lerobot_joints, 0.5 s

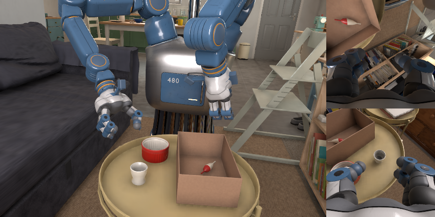R joints 50 74 40 103 0 -4 -9, 548 -116 638, 53 59 -60, 77 -64 5, 58, tips 0 -41 116, 15 39 117, -15 39 117. L joints -4 67 4 69 -36 84 19, 488 156 722, -45 32 -83, -86 8 50, 56, tips 0 40 116, 15 -38 117, -15 -38 118. Torso joints 38. Camera 1154 114 941, -92 -18 -36, -21 98 5
{"right_j1.pos": 50.1, "right_j2.pos": 73.9, "right_j3.pos": 39.9, "right_j4.pos": 102.5, "right_j5.pos": 0.1, "right_j6.pos": -4.2, "right_j7.pos": -9.3, "right_grip.pos": 50, "right_thumb_x.pos": 0.0, "right_thumb_y.pos": -41.0, "right_thumb_z.pos": 115.9, "right_index_x.pos": 15.4, "right_index_y.pos": 39.3, "right_index_z.pos": 117.3, "right_middle_x.pos": -15.1, "right_middle_y.pos": 39.3, "right_middle_z.pos": 117.1, "left_j1.pos": -3.6, "left_j2.pos": 66.9, "left_j3.pos": 4.4, "left_j4.pos": 69.3, "left_j5.pos": -36.2, "left_j6.pos": 83.7, "left_j7.pos": 19.3, "left_grip.pos": 49, "left_thumb_x.pos": 0.0, "left_thumb_y.pos": 40.0, "left_thumb_z.pos": 116.1, "left_index_x.pos": 15.3, "left_index_y.pos": -38.3, "left_index_z.pos": 117.3, "left_middle_x.pos": -15.3, "left_middle_y.pos": -38.4, "left_middle_z.pos": 117.6, "t1.pos": 37.5}

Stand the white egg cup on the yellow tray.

{"right_j1.pos": 50.5, "right_j2.pos": 73.0, "right_j3.pos": 40.1, "right_j4.pos": 103.3, "right_j5.pos": 0.2, "right_j6.pos": -3.8, "right_j7.pos": -9.1, "right_grip.pos": 51, "right_thumb_x.pos": 0.0, "right_thumb_y.pos": -41.1, "right_thumb_z.pos": 116.0, "right_index_x.pos": 15.4, "right_index_y.pos": 39.4, "right_index_z.pos": 117.2, "right_middle_x.pos": -15.0, "right_middle_y.pos": 39.5, "right_middle_z.pos": 117.0, "left_j1.pos": -3.6, "left_j2.pos": 66.8, "left_j3.pos": 4.4, "left_j4.pos": 69.4, "left_j5.pos": -36.2, "left_j6.pos": 83.7, "left_j7.pos": 19.3, "left_grip.pos": 49, "left_thumb_x.pos": 0.0, "left_thumb_y.pos": 40.2, "left_thumb_z.pos": 116.1, "left_index_x.pos": 15.0, "left_index_y.pos": -38.5, "left_index_z.pos": 117.9, "left_middle_x.pos": -15.4, "left_middle_y.pos": -38.1, "left_middle_z.pos": 117.5, "t1.pos": 37.5}
